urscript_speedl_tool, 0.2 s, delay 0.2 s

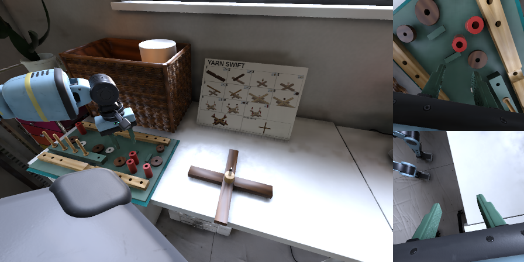R 418 329 93, -34 93 10, 28 0 96, 62. L -257 424 419, 1 100 0, -87 1 -50, 45. Base. Head 39 41. Camera 509, 0 66 75, 100 0 0

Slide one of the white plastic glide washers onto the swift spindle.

speedl(in_tool([0.000, 0.000, 0.000, 0.00, 0.00, 0.00]), a=5) # right
rq_move(111) # right
speedl(in_tool([-0.146, 0.093, 0.054, 0.02, 0.01, -0.48]), a=5) # left
rq_move(150) # left
set_base([0.000, 0.000, 0.00])
set_head([0.00, 0.00])
